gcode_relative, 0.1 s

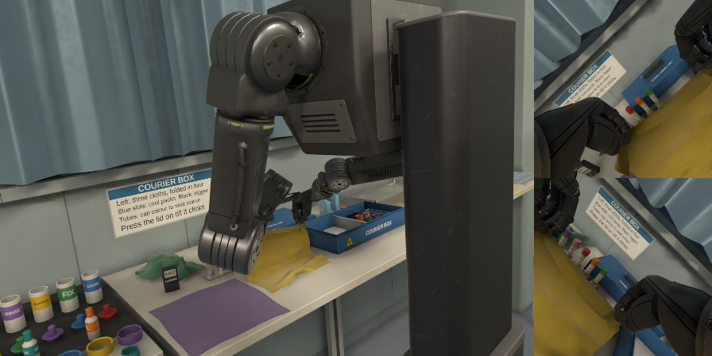R 468 -233 117, 24 2 -97, 97 7 24, 0, tips 14 38 103, 18 49 105, 3 45 104, -11 42 102, -23 43 92. L 473 -61 130, 24 -4 -97, -96 13 -24, 0, tips 14 -38 102, 17 -49 105, 3 -46 104, -10 -44 102, -24 -46 92. Base. Camera -352 564 473, 76 -63 -19, -65 -75 -10

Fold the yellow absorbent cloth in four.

T1 G91 G1 X5.8 Y0.2 Z-6.2 A0.0 B1.0 C0.0 S0.0
T2 G91 G1 X5.5 Y0.1 Z-6.3 A0.3 B1.0 C0.0 S0.5
